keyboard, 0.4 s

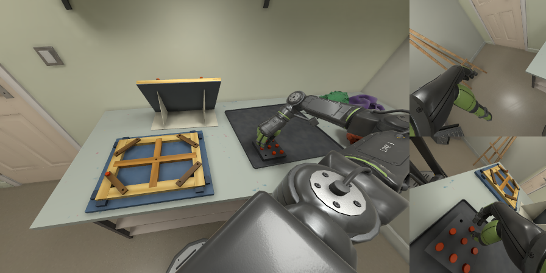R 287 485 436, 0 100 0, -92 0 -39, 20, tips 15 29 125, 24 64 125, 7 64 126, -10 40 66, -22 39 60. L -524 128 -142, 0 100 0, 96 0 -28, 96, tips 15 12 123, 21 -106 124, 4 -106 125, -13 -107 122, -28 -104 102. Base. Head -38 45. Camera 550, 0 71 71, 100 0 0

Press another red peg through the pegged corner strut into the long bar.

R> a2 w1 x1
